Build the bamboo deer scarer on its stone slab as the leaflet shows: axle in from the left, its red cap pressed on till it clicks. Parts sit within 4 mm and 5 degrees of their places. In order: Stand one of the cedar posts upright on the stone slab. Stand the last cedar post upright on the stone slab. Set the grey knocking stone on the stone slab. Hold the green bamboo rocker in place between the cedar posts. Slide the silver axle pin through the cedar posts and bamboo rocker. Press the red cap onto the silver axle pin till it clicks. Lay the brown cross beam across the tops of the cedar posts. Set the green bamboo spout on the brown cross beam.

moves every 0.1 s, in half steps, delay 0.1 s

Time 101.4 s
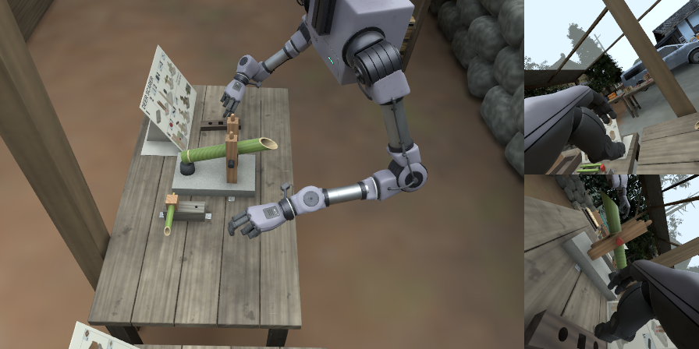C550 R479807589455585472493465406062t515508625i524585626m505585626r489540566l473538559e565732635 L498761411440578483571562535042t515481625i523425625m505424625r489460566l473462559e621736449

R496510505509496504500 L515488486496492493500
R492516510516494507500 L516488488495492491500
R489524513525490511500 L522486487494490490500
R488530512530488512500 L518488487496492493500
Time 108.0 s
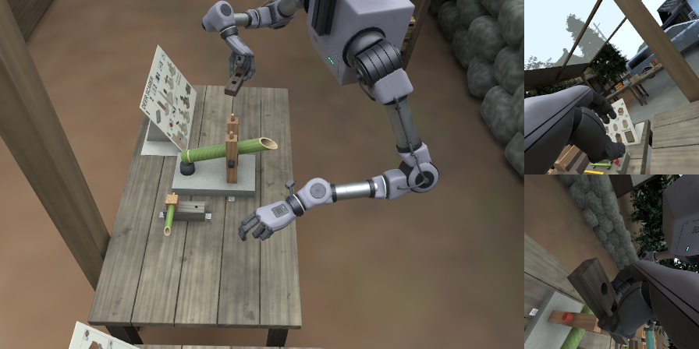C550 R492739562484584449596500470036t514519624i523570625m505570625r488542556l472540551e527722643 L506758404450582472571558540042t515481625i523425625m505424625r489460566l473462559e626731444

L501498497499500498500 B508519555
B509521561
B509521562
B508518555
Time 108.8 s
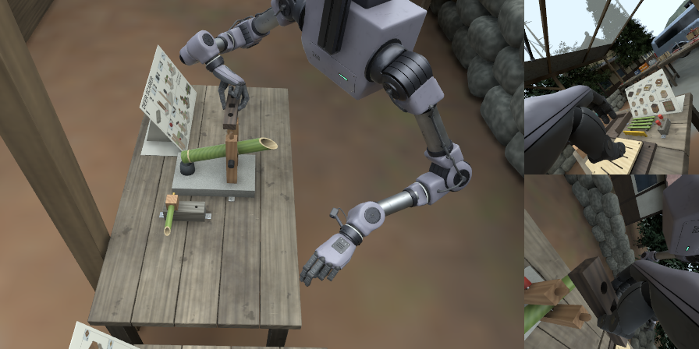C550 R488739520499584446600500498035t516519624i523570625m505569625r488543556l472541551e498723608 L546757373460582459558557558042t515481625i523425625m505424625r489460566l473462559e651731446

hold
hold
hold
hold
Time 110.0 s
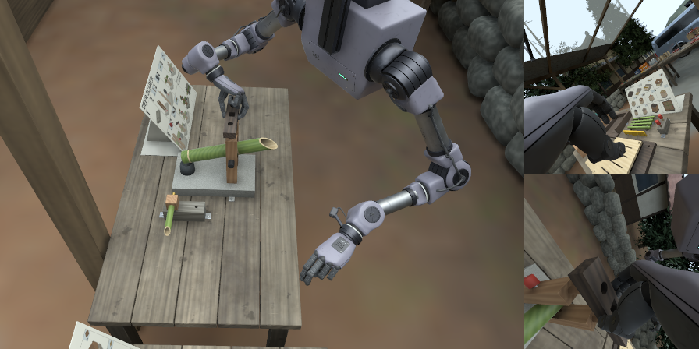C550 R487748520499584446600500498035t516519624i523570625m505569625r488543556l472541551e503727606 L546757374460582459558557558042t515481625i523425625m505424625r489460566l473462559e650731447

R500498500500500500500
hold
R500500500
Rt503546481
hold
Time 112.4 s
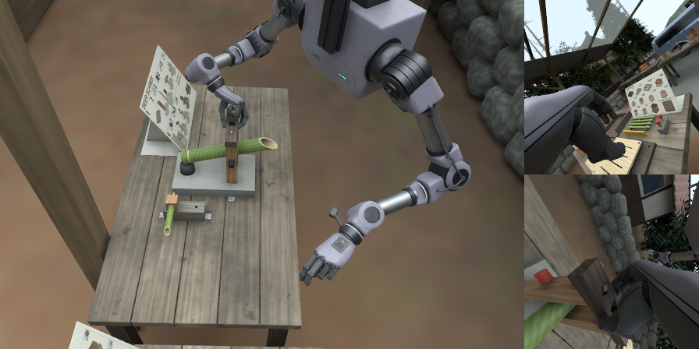C550 R487760521499583444600503502038t515517625i523570625m505570626r488543556l472541551e509731604 L546757374460582459558557558042t515481625i523425625m505424625r489460566l473462559e650731447

R500500500t500501500i500501500m500501499
Rt500498500i500503500m500503500
Rt500495500i501507500m500506500r500499503l500499502
Rt501494499i501509500m500509500r500499505l501498505
R499494503t500494500i501511500m500510500r500499505l501497505
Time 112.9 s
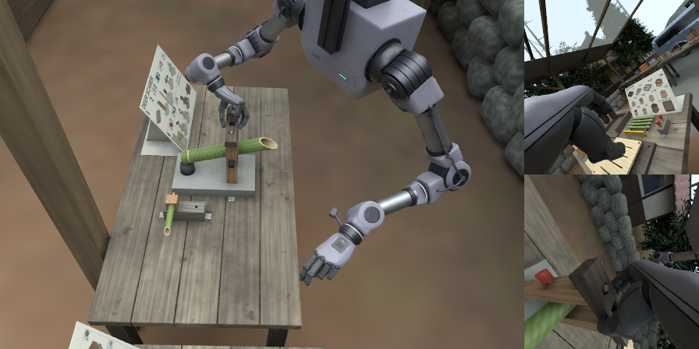C550 R487760521499583444600503502045t515515625i523575625m505574626r488543556l472540551e509731604 L546757374460582459558557558042t515481625i523425625m505424625r489460566l473462559e650731447

R500484504t500495500i501509500m500509500r500499505l500498506
R501474509i500505500r500499505
R500460512t500499500i500501500r500499504
R501456513r500499503l500500501
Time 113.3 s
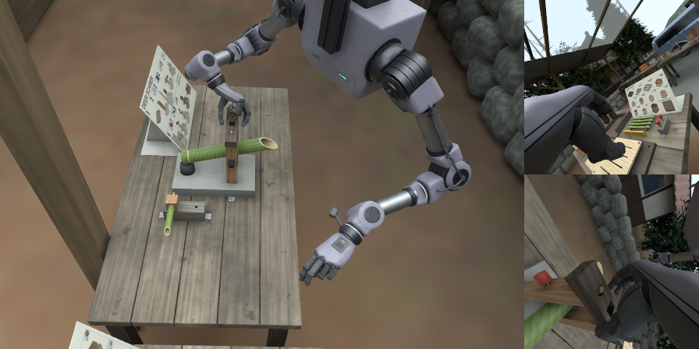C550 R487757522499583444600503502062t515508624i524586625m505585626r489541563l473537558e507729606 L546757374460582459558557558042t515481625i523425625m505424625r489460566l473462559e650731447

R501466509l500500501
R501482506
hold
R500498500
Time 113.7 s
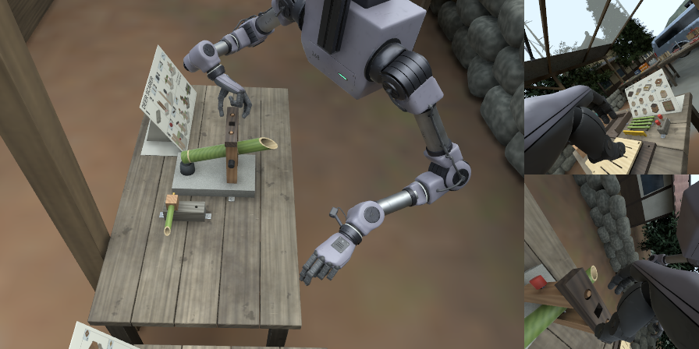C550 R488749524499583445600503502063t515508624i524586625m505586626r489540566l473538559e503723611 L546757374460582459558557558042t515481625i523425625m505424625r489460566l473462559e650731447

hold
hold
B500500498
B499502492
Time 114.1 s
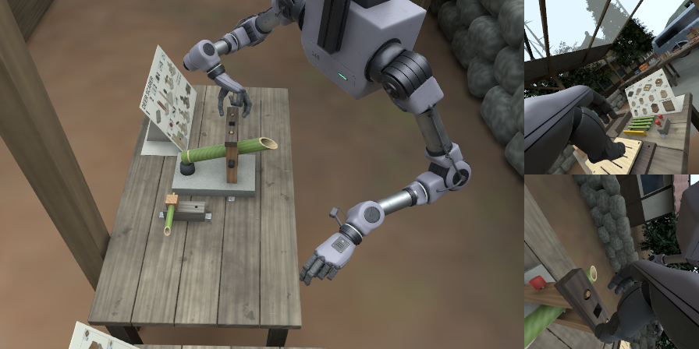C550 R488749524499583444600503502063t515508624i524586625m505586626r489540566l473538560e503723611 L546757374460582459558557558042t515481625i523425625m505424625r489460566l473462559e650731447

B498505483
B498508473
B497511463
B496514453
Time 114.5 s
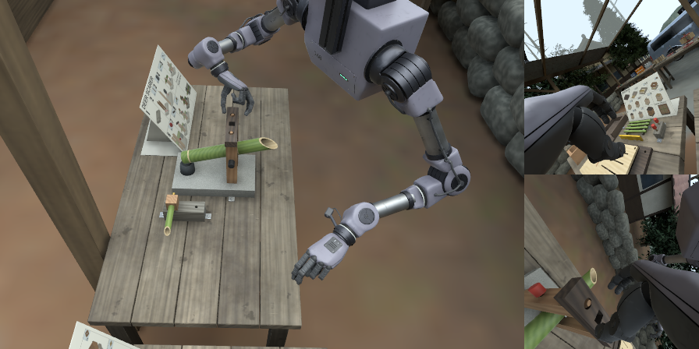C550 R490749528495583445600503496063t515508624i524586625m505586626r489540566l473538560e509723613 L539757375458582462561557554042t515481625i523425625m505424625r489460566l473462559e648731442

B495516445
B495518438
B495519434
B495521429
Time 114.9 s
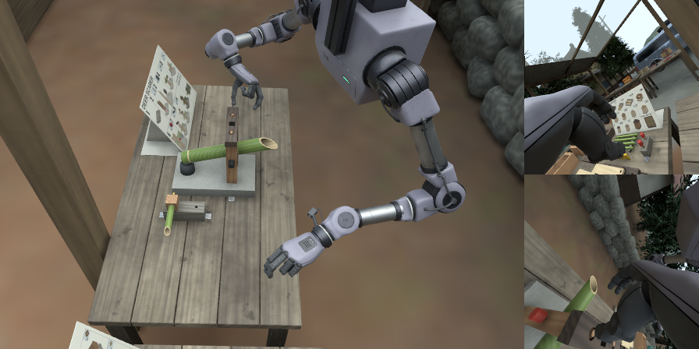C550 R499749538486583446598503478063t515508624i524586625m505586626r489540566l473538560e531723619 L520757379452582469570557543042t515481625i523425625m505424625r489460566l473462559e640731427

B495522425
B495523422
B494523420
B494523420
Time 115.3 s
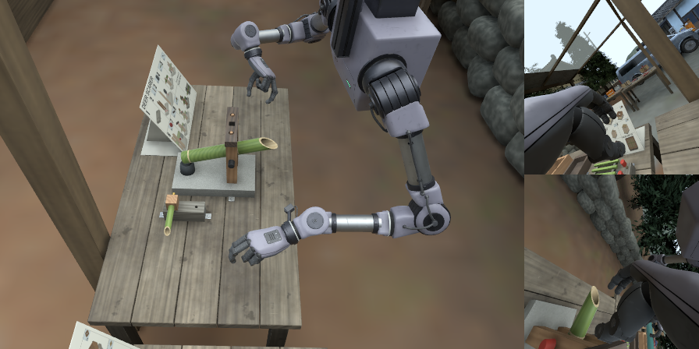C550 R512749549474583451590503457063t515508624i524586625m505586626r489540566l473538560e561723620 L496757389446582481578557526042t515481625i523425625m505424625r489460566l473462559e625731408

B494523422
B495522425
B495520431
B495518437
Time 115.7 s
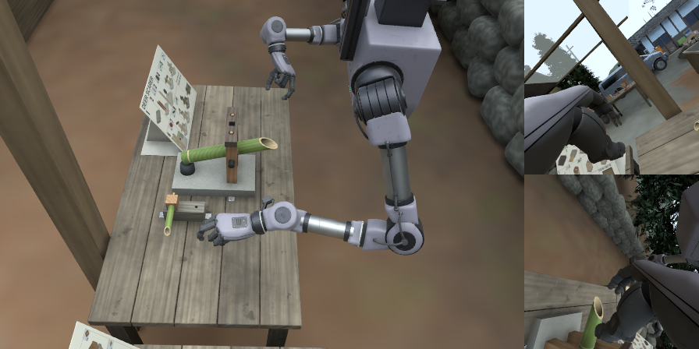C550 R527749555464583458579503439063t515508624i524586625m505586626r489540566l473538560e594723614 L478757402443582493582557509042t515481625i523425625m505424625r489460566l473462559e605731393

B496516443
B496515450
B497512459
B497509467
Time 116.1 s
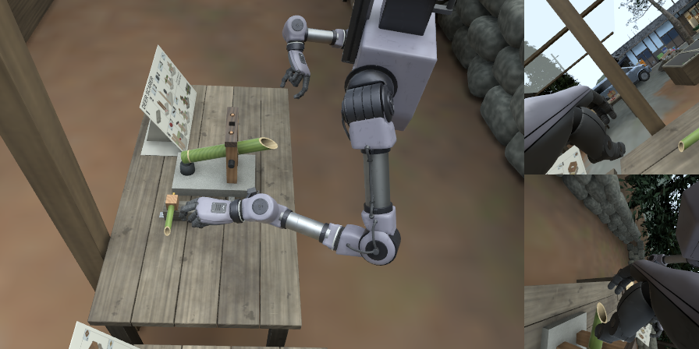C550 R541749559456583465565503424063t515508624i524586625m505586626r489540566l473538560e616723604 L463757418443582504582557493042t515481625i523425625m505424625r489460566l473462559e587731385

B498506476
B499504487
hold
hold
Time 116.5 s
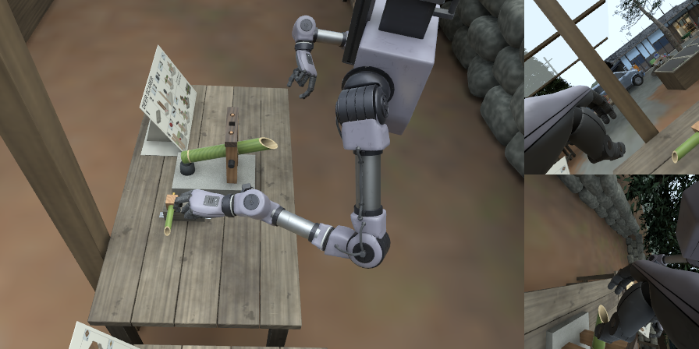C550 R546749559454583468561503421063t515508624i524586625m505586626r489540566l473538560e625723599 L459757424443582508581557488042t515481625i523425625m505424625r489460566l473462559e579731383

hold
hold
hold
L496506505502500496500t500503499i500497500m500497500
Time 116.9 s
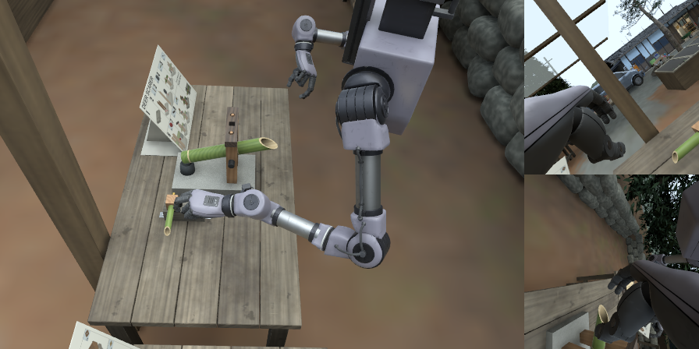C550 R545749559454583468561503421063t515508624i524586625m505586626r489540566l473538560e625723599 L459757424443582508581557488042t515481625i523425625m505424625r489460566l473462559e580731383

L491512512504500495500t500506499i501494500m500494500
L484518523507500492500t500509500i501491500m500492500
L477528532511500487500
L469536546515502482500
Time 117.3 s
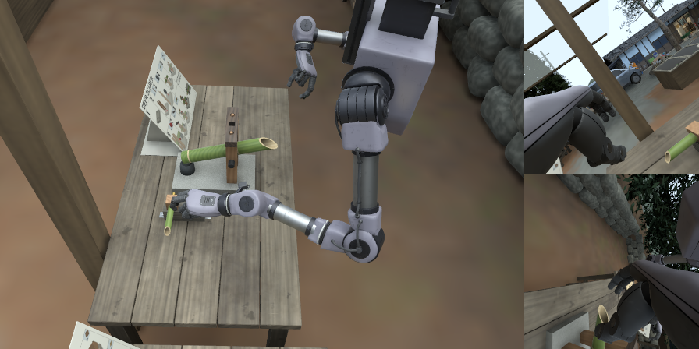C550 R545749559454583468561503421063t515508624i524586625m505586626r489540566l473538560e625723599 L457761428448584512584553490055t514488624i524418625m505418625r489460566l473462559e579736389

L462546557519502477500i500499500
L456550567520502475500m500499500
L453552569520502475500
L453552569522502473500
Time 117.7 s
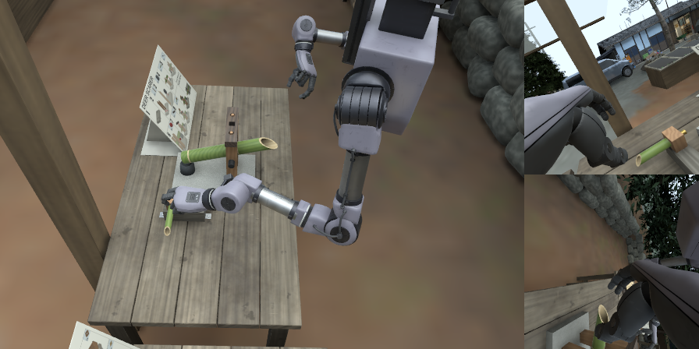C550 R545749559454583468561503421063t515508624i524586625m505586626r489540566l473538560e625723599 L450770439461589523591541495060t514491625i524416625m505416625r489460566l473462559e569745407

L454554568521502472500
L457556565521502472500
L459562561522500473500
L466564552522500473500
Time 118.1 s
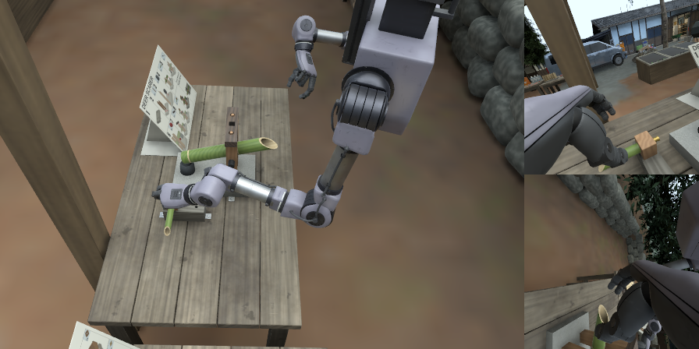C550 R545749559454583468561503421063t515508624i524586625m505586626r489540566l473538560e625723599 L439784457482590540598520499060t514491625i524416625m505416625r489460566l473462559e554748423

L472566547522502473500
L479556535517500478500
L487540521513500486500
L494524510507500492500
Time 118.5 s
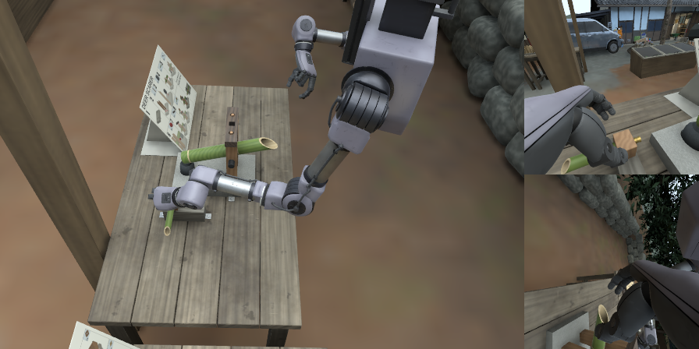C550 R545749559454583468561503421063t515508624i524586625m505586626r489540566l473538560e625723599 L434797467498585553600502500060t514491625i524416625m505416625r489460566l473462559e541745431

hold
hold
hold
hold
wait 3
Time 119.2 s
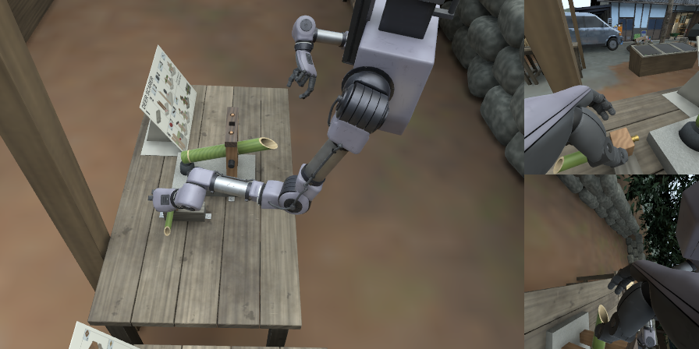C550 R545749559454583468561503421063t515508624i524586625m505586626r489540566l473538560e625723599 L434799468500584555600500500060t514491625i524416625m505416625r489460566l473462559e538744432

hold
L499502498
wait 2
L500498500
L501508502
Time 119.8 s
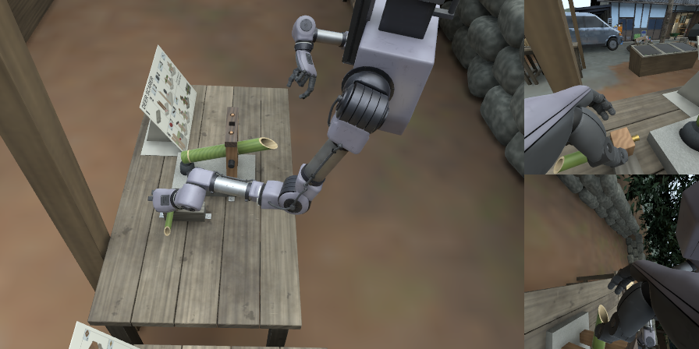C550 R545749559454583468561503421063t515508624i524586625m505586626r489540566l473538560e625723599 L434799468500584555600500500060t514491625i524416625m505416625r489460566l473462559e538744431

L502526508
L501540513
L500548516498500501500
L502544515t501497500i500504500m500503500
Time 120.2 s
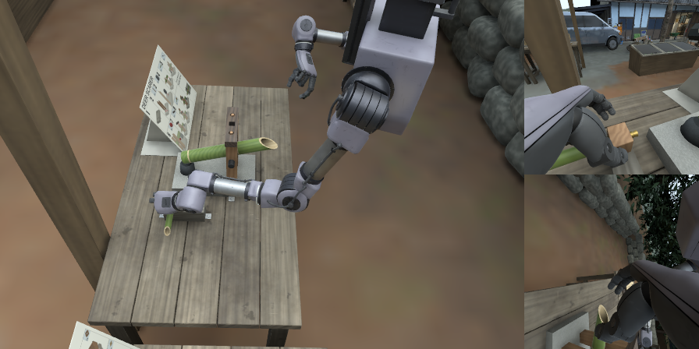C550 R545749559454583468561503421063t515508624i524586625m505586626r489540566l473538560e625723599 L434805469500584555600500500060t514491625i524416625m505416625r489460566l473462559e537744433

L502528511t501496500i499505500m500505500
L499514503t500496500i499505500
L500506500t500496500i500505500m500505500
Lt500496500i500505500m500505500
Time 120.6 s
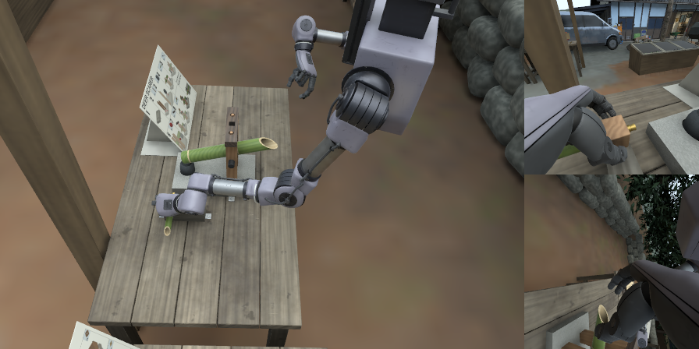C550 R545749559454583468561503421063t515508624i524586625m505586626r489540566l473538560e625723599 L434811471500584554600500500052t515487625i523420625m505420625r489460566l473462559e534743436

Lt500496500i500505500m500505500
Lt500496500i500505500m500505500
Lt500496500i500504500m500505500
Lt500496500i500504500m500505500
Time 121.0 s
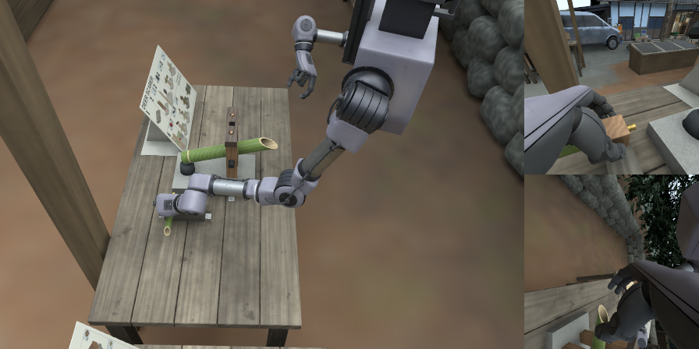C550 R545749559454583468561503421063t515508624i524586625m505586626r489540566l473538560e625723599 L434811471500584554600500500041t515483625i523427625m505426625r489460566l473462559e535743436

Lt500495500i500504500m500505500
Lt500500499i500504500m500499500
Lt500492499m500503499
Lt502474493i499511497m500512496r500500498l500500498
Lt504458485i498519494m500520492r500500497
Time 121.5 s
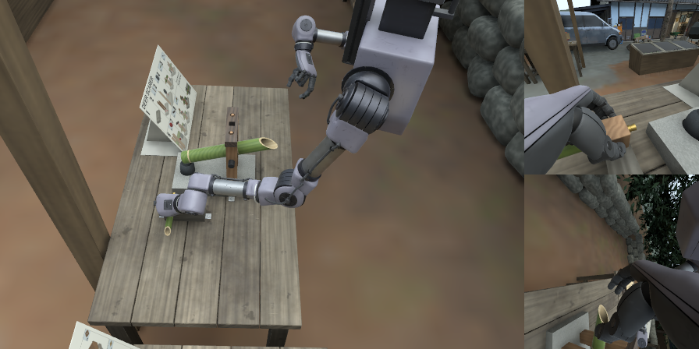C550 R545749559454583468561503421063t515508624i524586625m505586626r489540566l473538560e625723599 L434811471500584554600500500038t515481624i523429626m505428625r489460566l473462559e535743436

Lt505455481i498522492m500522491l500500497
L500494500t505455481i498523492m500523491r500500497
L500482500t506456481m500523490r500500497l500500498
L500468500i498523492l500500498
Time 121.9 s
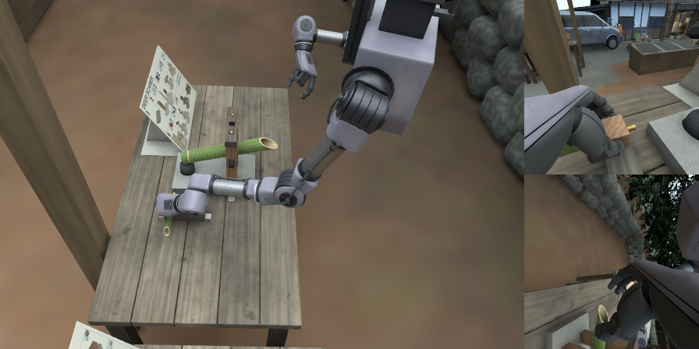C550 R545749559454583468561503421063t515508624i524586625m505586626r489540566l473538560e625723599 L434810471500584554600500500033t514478624i523430625m505430625r489460563l473462556e535743436

L499454498500498500500r500500497l500500498
L498446497500492500500
L501446495500482500500r500499497l500499498
L504446491500472500500
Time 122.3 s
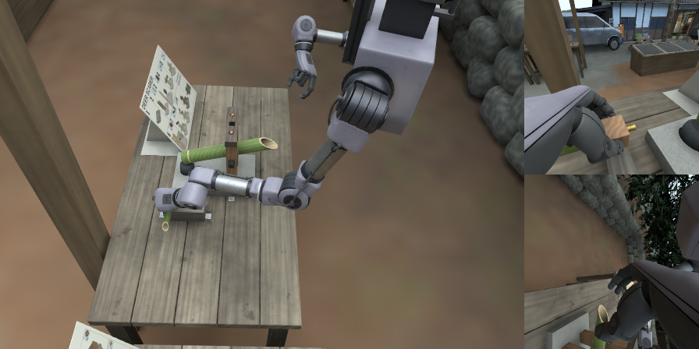C550 R545749559454583468561503421063t515508624i524586625m505586626r489540566l473538560e625723599 L434801471498584554600500503033t514478624i523430625m505430625r489460559l473462554e538744435

L505446485501466502500
L503446482501464502500t508456480r500499499l500499498
L502446480502462499500
L502444476502462499500
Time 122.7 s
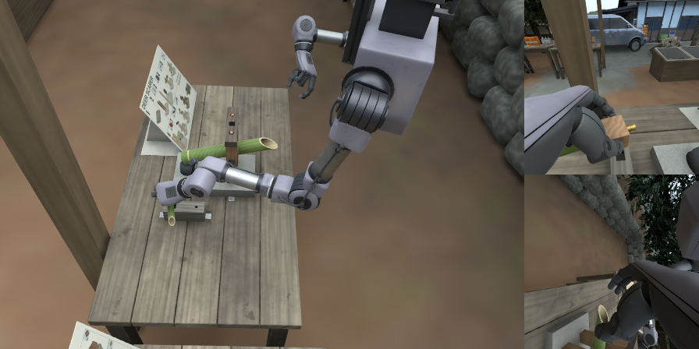C550 R546749559454583468561503421063t515508624i524586625m505586626r489540566l473538560e625723599 L435789468485584552597501526033t514478624i523430625m505430625r488459557l473461552e546747437

L502444476500464500500t506456481i498524492r500499499l500499499
L503444473500464500500
L503442470500464500500
L502442468500464500500
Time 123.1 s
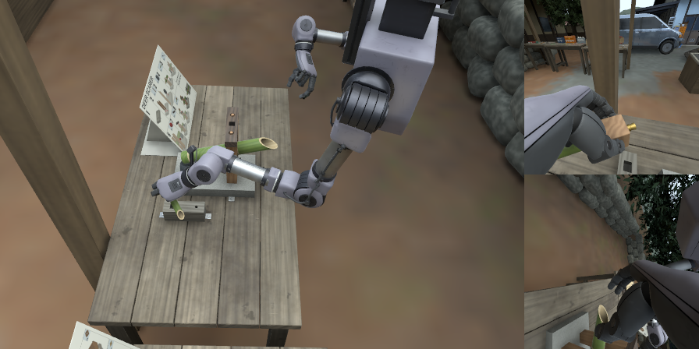C550 R545749559454583468561503421063t515508624i524586625m505586626r489540566l473538560e625723599 L435777462471584546585500552033t515478624i523430625m505430625r488457556l472460550e550748440

L501440467500464500500
L501440467500462500500
L501442467499464498500
L501442467499464498500
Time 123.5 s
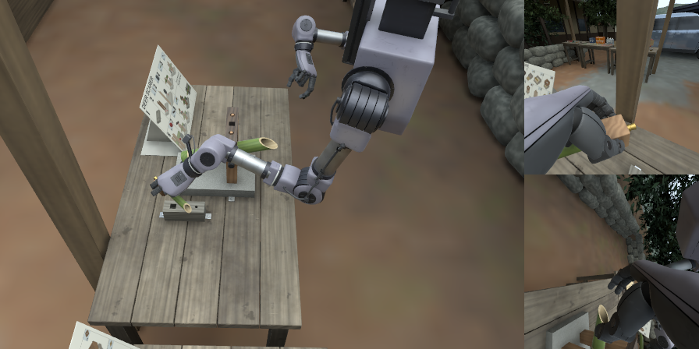C550 R545749559454583468561503421063t515508624i524586625m505586626r489540566l473538560e625723599 L435763454459583537567500574033t515478624i523430625m505430625r488457556l472460550e549747444

L500440465500464500500
L500442465500464500500
L499440463499464498500
L500440465499464498500
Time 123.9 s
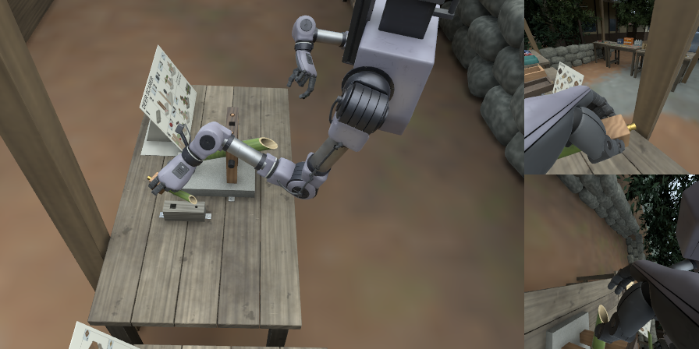C550 R545749559454583468561503421063t515508624i524586625m505586626r489540566l473538560e625723599 L435751446450583524544500590033t515478624i523430625m505430625r488457556l472460550e544745447

L500440465499464498500
L500442468499464498500
L498442469499464498500
L498452476499470498500
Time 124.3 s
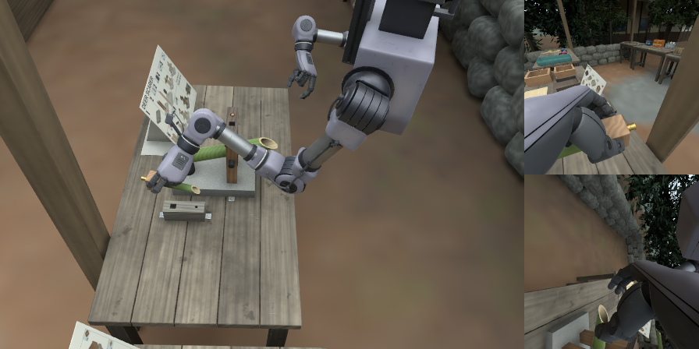C550 R545749559454583468561503421063t515508624i524586625m505586626r489540566l473538560e625723599 L436737437446584510518500598033t515478624i523430625m505430625r488457556l472460550e534742449

L499466482500480500500
L499482491500488500500
hold
L500498500
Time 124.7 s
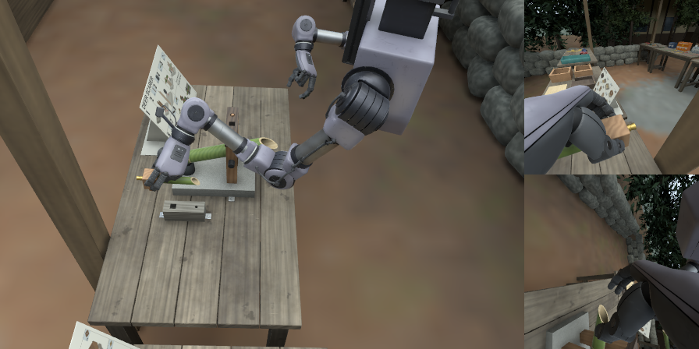C550 R545749559454583468561503421063t515508624i524586625m505586626r489540566l473538560e625723599 L435730433445583501502500600033t515478624i523430625m505430625r488457556l472460550e527738450

hold
hold
B500498500
B498491500
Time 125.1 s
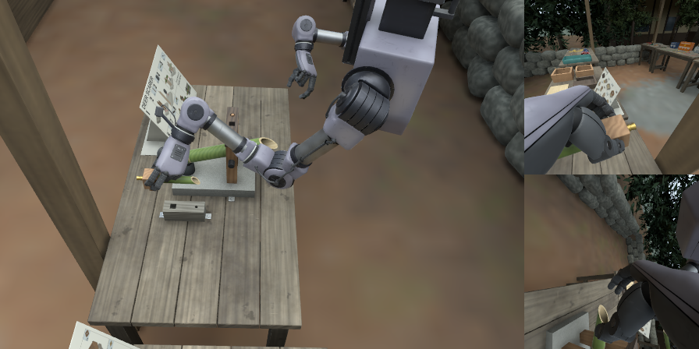C550 R545749559454583468561503421063t515508624i524586625m505586626r489540566l473538560e625723599 L436729433445584500500500600033t515478624i523430625m505430625r488457556l472460550e527738450

B496482501
B493472501
B491464501
B490455502
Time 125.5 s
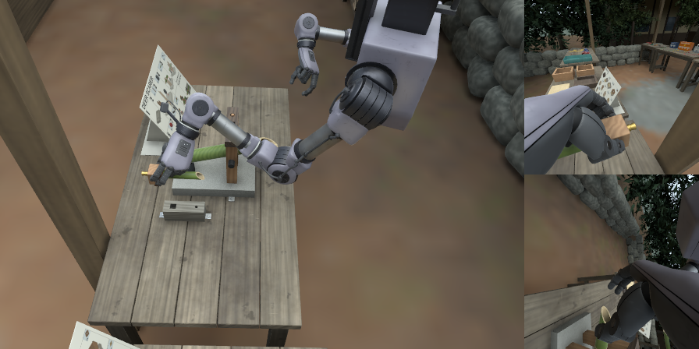C550 R549749565454583468561503421063t515508624i524586625m505586626r489540566l473538560e629723605 L439729438445584500500500600033t515478624i523430625m505430625r488457556l472460550e531738456

B488448502
B487443502
B486439502
B485435502
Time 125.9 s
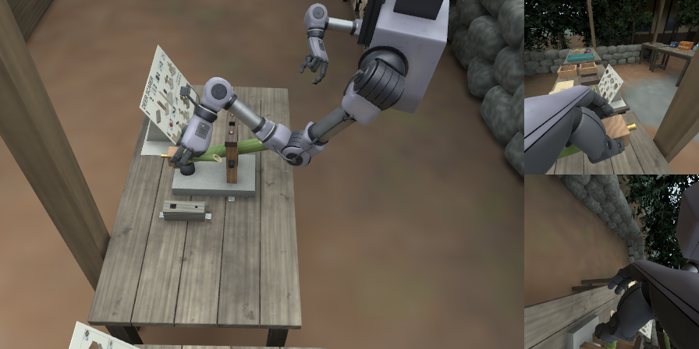C550 R560749585455583468561503421063t515508624i524586625m505586626r489540566l473538560e640723624 L451729457445584500500500600033t515478624i523430625m505430625r488457556l472460550e543738475

B485434502
B485435502
B485435502
B485438502
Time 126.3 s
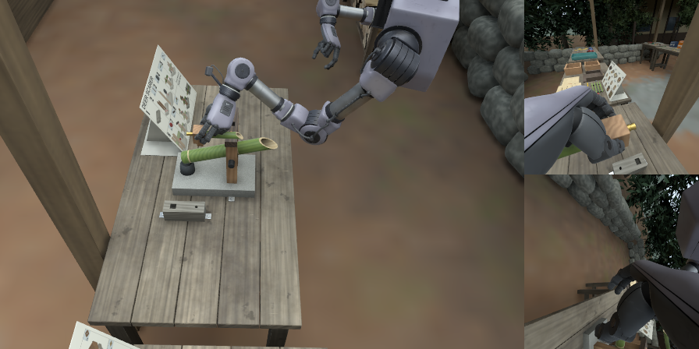C550 R575749610455583468562503421063t515508624i524586625m505586626r489540566l473538560e654723650 L467729481445584499499500600033t515478624i523430625m505430625r488457556l472460550e558738500

B486442502
B488448502
B490455502
B491462501
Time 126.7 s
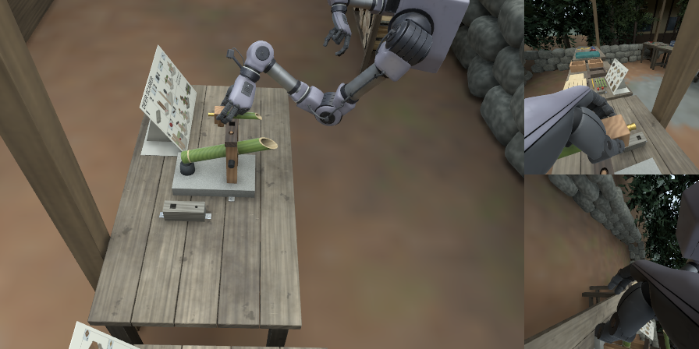C550 R588749633455583467562503422063t515508624i524586625m505586626r489540566l473538560e667723673 L481730504445584499499500600033t515478624i523430625m505430625r488457556l472460550e572738522

B493469501
B495478501
B497488501
hold
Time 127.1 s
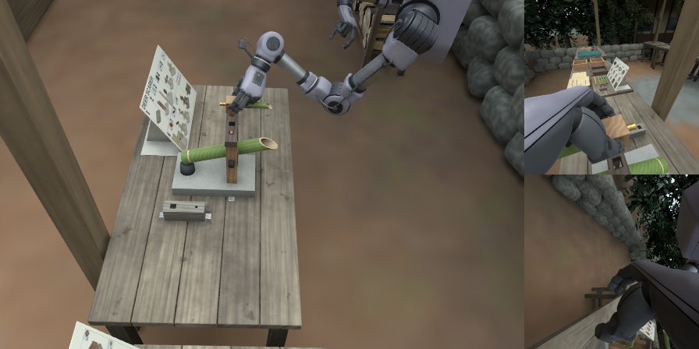C550 R595749645455583467563503422063t515508624i524586625m505586626r489540566l473538560e674723686 L488730516445584499498500600033t515478624i523430625m505430625r488457556l472460550e579738535

hold
hold
hold
hold
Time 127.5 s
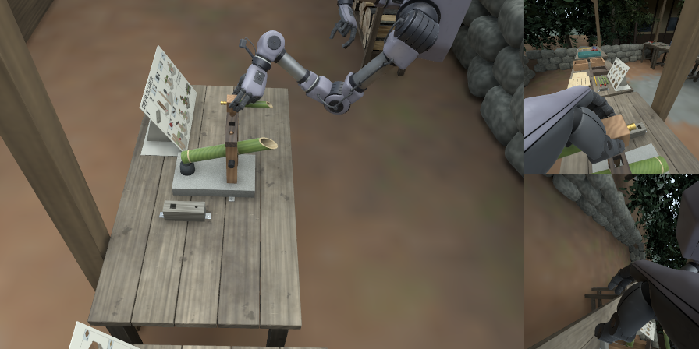C550 R596749645455583467563503422063t515508624i524586625m505586626r489540566l473538560e674723687 L489729516445584499498500600033t515478624i523430625m505430625r488457556l472460550e580738535

L498522501500502500500
L497544502500504500500
L498550513
L499542522
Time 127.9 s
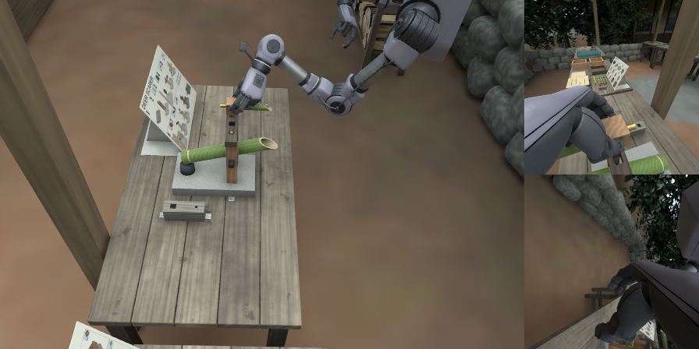C550 R596749645455583467563503422063t515508624i524586625m505586626r489540566l473538560e674723687 L488734516445584500500500600033t515478624i523430625m505430625r488457556l472460550e582739534

L499522519
L500508507
hold
hold
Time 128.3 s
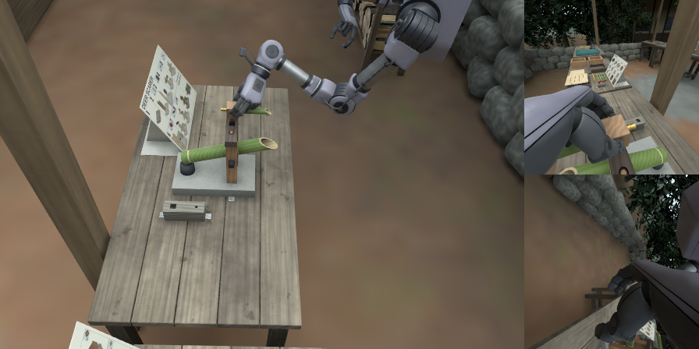C550 R596749645455583467563503422063t515508624i524586625m505586626r489540566l473538560e674723687 L488740519445584500500500600033t515478624i523430625m505430625r488457556l472460550e585740537

hold
L499504498
L498512497499502498500
L498518497
L498520497501500497500
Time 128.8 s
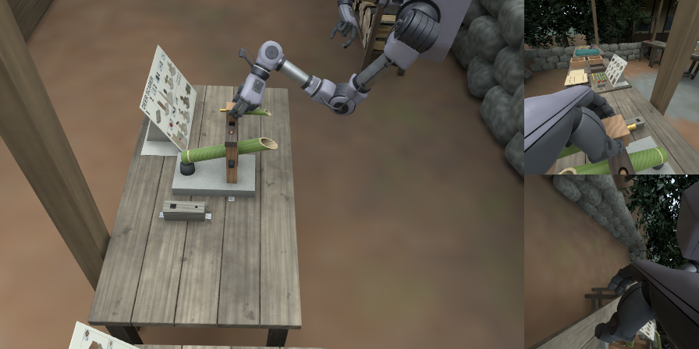C550 R596749645455583467563503422063t515508624i524586625m505586626r489540566l473538560e674723687 L488741519446584500500500600033t515478624i523430625m505430625r488457556l472460550e585740536

L499518498
L499518498
L500522500
L500524500
